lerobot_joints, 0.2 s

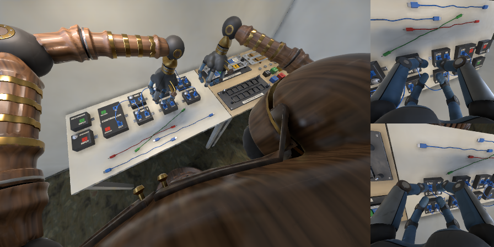R joints 82 77 -85 115 94 -91 -15, 554 -420 206, 0 27 -96, 68 70 20, 36, tips 0 -28 179, 27 0 179, 0 28 179, -27 0 179. L joints -1 100 -105 95 97 -96 45, 559 -110 213, 6 37 -93, -67 71 24, 35, tips 0 28 179, 28 0 179, 0 -28 179, -27 0 179. Torso joints 333. Base. Camera 94 -33 758, 42 -21 -88, -46 -89 0
{"right_j1.pos": 82.4, "right_j2.pos": 77.5, "right_j3.pos": -84.9, "right_j4.pos": 114.9, "right_j5.pos": 93.9, "right_j6.pos": -91.5, "right_j7.pos": -14.5, "right_grip.pos": 19, "right_thumb_x.pos": 0.0, "right_thumb_y.pos": -27.9, "right_thumb_z.pos": 179.1, "right_index_x.pos": 27.5, "right_index_y.pos": 0.1, "right_index_z.pos": 178.7, "right_middle_x.pos": 0.2, "right_middle_y.pos": 27.9, "right_middle_z.pos": 179.3, "right_ring_x.pos": -27.5, "right_ring_y.pos": 0.0, "right_ring_z.pos": 178.7, "left_j1.pos": -1.2, "left_j2.pos": 100.2, "left_j3.pos": -104.6, "left_j4.pos": 94.9, "left_j5.pos": 96.8, "left_j6.pos": -96.4, "left_j7.pos": 45.0, "left_grip.pos": 18, "left_thumb_x.pos": 0.0, "left_thumb_y.pos": 27.5, "left_thumb_z.pos": 179.0, "left_index_x.pos": 28.0, "left_index_y.pos": 0.1, "left_index_z.pos": 178.6, "left_middle_x.pos": 0.1, "left_middle_y.pos": -27.5, "left_middle_z.pos": 178.8, "left_ring_x.pos": -27.1, "left_ring_y.pos": 0.2, "left_ring_z.pos": 178.6, "t1.pos": 333.0, "forward.pos": 0.0, "left.pos": 0.0, "turn_left.pos": 0.0}

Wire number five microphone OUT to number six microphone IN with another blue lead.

{"right_j1.pos": 90.5, "right_j2.pos": 74.9, "right_j3.pos": -87.7, "right_j4.pos": 118.8, "right_j5.pos": 93.8, "right_j6.pos": -91.7, "right_j7.pos": -19.3, "right_grip.pos": 19, "right_thumb_x.pos": 0.0, "right_thumb_y.pos": -28.0, "right_thumb_z.pos": 179.1, "right_index_x.pos": 27.6, "right_index_y.pos": 0.1, "right_index_z.pos": 178.7, "right_middle_x.pos": 0.2, "right_middle_y.pos": 28.0, "right_middle_z.pos": 179.2, "right_ring_x.pos": -27.7, "right_ring_y.pos": -0.2, "right_ring_z.pos": 178.8, "left_j1.pos": -5.4, "left_j2.pos": 98.5, "left_j3.pos": -109.1, "left_j4.pos": 97.4, "left_j5.pos": 97.9, "left_j6.pos": -100.2, "left_j7.pos": 50.6, "left_grip.pos": 18, "left_thumb_x.pos": 0.0, "left_thumb_y.pos": 27.5, "left_thumb_z.pos": 179.1, "left_index_x.pos": 27.8, "left_index_y.pos": 0.2, "left_index_z.pos": 178.6, "left_middle_x.pos": -0.1, "left_middle_y.pos": -28.3, "left_middle_z.pos": 178.9, "left_ring_x.pos": -27.1, "left_ring_y.pos": 0.9, "left_ring_z.pos": 179.3, "t1.pos": 333.0, "forward.pos": 0.0, "left.pos": 0.1, "turn_left.pos": 0.0}
